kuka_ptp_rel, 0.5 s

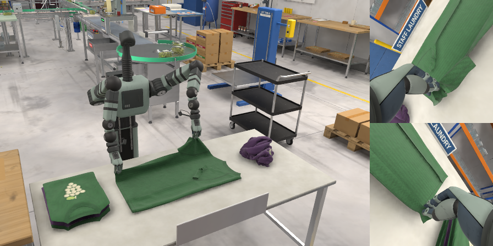R joints 127 -8 -15 117 -16 20 0, 487 -228 868, -10 -1 -99, 99 1 -10, 0, tips 13 32 105, 18 44 106, 5 43 106, -10 39 102. L joints 142 44 26 118 41 -3 -36, 460 272 958, -25 4 -97, -96 14 25, 0, tips 13 -36 105, 18 -40 105, 7 -44 107, -10 -38 102. Torso joints 739. Base. Camera 2031 -679 1925, -79 44 -43, 48 88 2

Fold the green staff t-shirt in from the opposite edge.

R: PTP_REL {A1 -0.26, A2 0.24, A3 -0.12, A4 -5.71, A5 0.29, A6 -6.83, A7 1.31}
R: GRIP(0.5)
L: PTP_REL {A1 -6.93, A2 -7.61, A3 3.65, A4 -17.04, A5 -0.45, A6 -9.92, A7 -1.90}
SET_torso({t1 -1.6})
